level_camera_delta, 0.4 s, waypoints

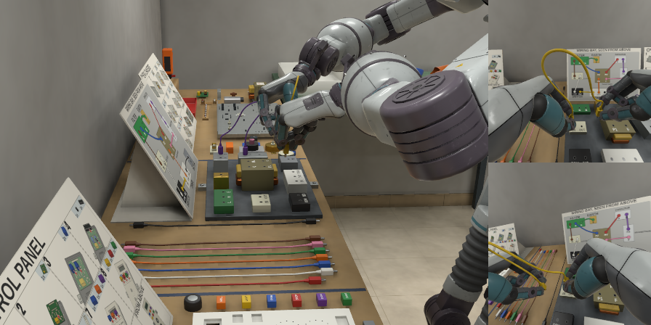R 82 387 1332, 1 71 -70, -100 3 2, 0, tips 22 45 153, 24 73 156, 9 55 82. L 99 398 1242, -21 86 47, 95 6 31, 0, tips 21 -45 153, 24 -71 155, 9 -55 79. Base. Camera 582, 0 34 94, 100 0 0

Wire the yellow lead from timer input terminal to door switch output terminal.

R542572544501511499500t501507498i501494498m500500500 L526565537503527501500t502485495i503515495m500500500
